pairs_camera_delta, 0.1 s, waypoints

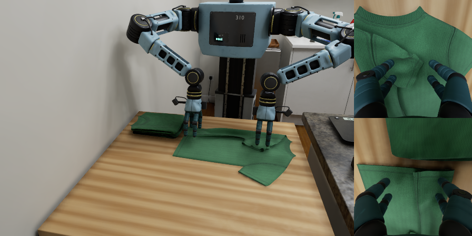R 67 47 1153, -2 96 28, 26 -26 93, 94, tips 19 -53 131, 19 57 131, -19 56 131, -19 -54 131. L 333 80 1063, -3 96 27, -32 25 -91, 68, tips 19 39 131, 19 -45 131, -19 -44 132, -19 40 131. Base. Camera 1425, -2 -90 -43

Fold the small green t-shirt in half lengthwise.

R: position x=-7 y=-2 z=-20 rotation rx=-1.2 ry=-0.4 rz=+0.1 grip=-18 thumb thumb_x=+0 thumb_y=+11 thumb_z=+0 index index_x=+0 index_y=-12 index_z=+0 middle middle_x=+0 middle_y=-13 middle_z=+0 ring ring_x=+0 ring_y=+12 ring_z=+0 | L: position x=-9 y=+3 z=-31 rotation rx=+0.0 ry=+0.1 rz=+0.1 grip=-18 thumb thumb_x=+0 thumb_y=-12 thumb_z=+0 index index_x=+0 index_y=+11 index_z=+0 middle middle_x=+0 middle_y=+10 middle_z=-1 ring ring_x=+0 ring_y=-12 ring_z=+0 | base forward=+0 left=+0 turn_left=+0.0
